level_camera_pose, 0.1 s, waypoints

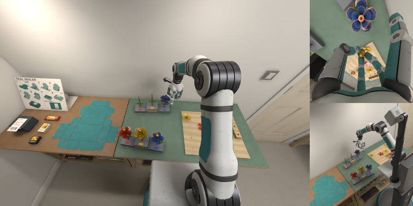R 153 660 624, 1 100 0, 100 -1 -1, 17, tips 0 -16 146, 94 -30 143, 10 13 147, -10 13 147, -94 -31 143. Base. Camera 894, 0 76 64, 100 0 0
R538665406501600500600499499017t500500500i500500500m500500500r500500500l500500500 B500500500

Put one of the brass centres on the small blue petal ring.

R528663414500600500600500500002t500505498i501500500m497496498r503496498
